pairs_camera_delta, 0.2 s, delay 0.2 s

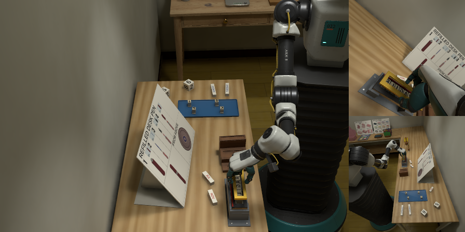R 231 233 1424, 3 76 65, -100 0 4, 25, tips 15 19 124, 15 73 125, 6 45 65, -10 42 57, -22 41 52. Base. Camera 1237, -5 -76 -65

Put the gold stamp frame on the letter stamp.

position x=-1 y=+11 z=+7 rotation rx=+0.8 ry=+0.2 rz=-0.3 grip=-15 thumb thumb_x=+0 thumb_y=+8 thumb_z=-1 index index_x=+1 index_y=-7 index_z=-1 middle middle_x=+0 middle_y=+0 middle_z=+0 ring ring_x=+0 ring_y=+0 ring_z=+0 little little_x=+1 little_y=+0 little_z=+0 | base forward=+0 left=+0 turn_left=+0.0
